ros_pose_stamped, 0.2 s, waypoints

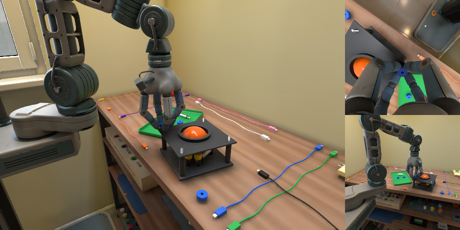R 363 -320 100, -1 0 -100, 24 97 0, 19, tips 0 -18 156, 18 0 157, 0 19 157, -20 0 157. Base. Camera 95 -787 345, 50 78 -38, 83 -55 -3
pose: {position: {x: 0.3627, y: -0.3198, z: 0.1000}, orientation: {x: -0.122, y: -0.993, z: 0.000, w: 0.003}}
gripper: {position: 0.0189}
thumb: {thumb_x: 0.0000, thumb_y: -0.0184, thumb_z: 0.1563}
index: {index_x: 0.0183, index_y: 0.0000, index_z: 0.1570}
middle: {middle_x: 0.0000, middle_y: 0.0195, middle_z: 0.1573}
ring: {ring_x: -0.0197, ring_y: 0.0000, ring_z: 0.1572}
base: {forward: 0.0000, left: 0.0000, turn_left: 0.000}

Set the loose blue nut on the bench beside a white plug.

pose: {position: {x: 0.3630, y: -0.3202, z: 0.1004}, orientation: {x: 0.120, y: -0.993, z: -0.003, w: 0.000}}
gripper: {position: 0.0039}
thumb: {thumb_x: 0.0000, thumb_y: -0.0088, thumb_z: 0.1516}
index: {index_x: 0.0006, index_y: 0.0000, index_z: 0.1473}
middle: {middle_x: 0.0000, middle_y: 0.0006, middle_z: 0.1470}
ring: {ring_x: -0.0019, ring_y: 0.0000, ring_z: 0.1482}
